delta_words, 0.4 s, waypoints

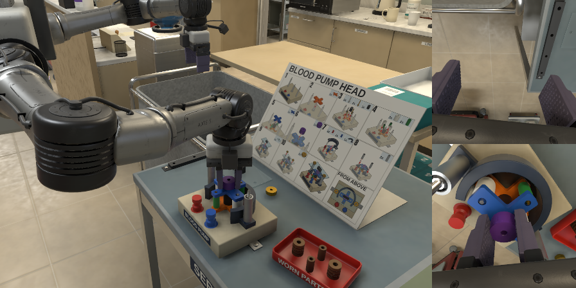R 24 450 656, 0 100 0, 100 0 0, 27. L -62 313 1098, 0 100 0, 38 0 -92, 94. Base. Camera 563, 0 48 88, 100 1 0

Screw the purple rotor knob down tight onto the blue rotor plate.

R down 1 cw 22 close 27 L right 0 B500500500
